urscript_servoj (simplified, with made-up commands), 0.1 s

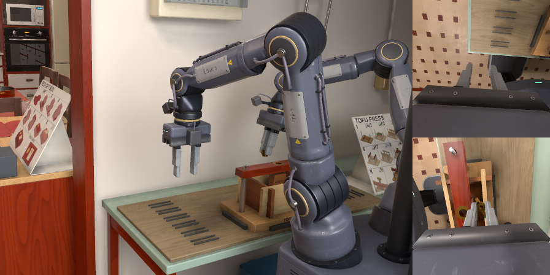R joints -6 37 32 90 -26 63 -43, 459 11 1008, 0 25 -97, 100 -2 0, 16. L joints 0 -3 -18 108 -21 69 -12, 334 376 1033, 0 0 -100, -1 -100 0, 37. Torso joints 498. Base. Camera -591 919 1402, 81 -53 -25, -53 -84 5
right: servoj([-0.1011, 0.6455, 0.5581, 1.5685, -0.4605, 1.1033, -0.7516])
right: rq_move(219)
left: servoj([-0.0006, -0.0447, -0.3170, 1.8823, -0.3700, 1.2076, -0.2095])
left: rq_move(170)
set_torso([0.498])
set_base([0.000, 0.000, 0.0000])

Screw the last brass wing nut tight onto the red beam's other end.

right: servoj([-0.1982, 0.7433, 0.6333, 1.4628, -0.4714, 1.2116, -0.9127])
right: rq_move(255)
left: servoj([-0.0002, -0.0447, -0.3174, 1.8822, -0.3692, 1.2077, -0.2106])
set_base([0.000, 0.000, 0.0001])
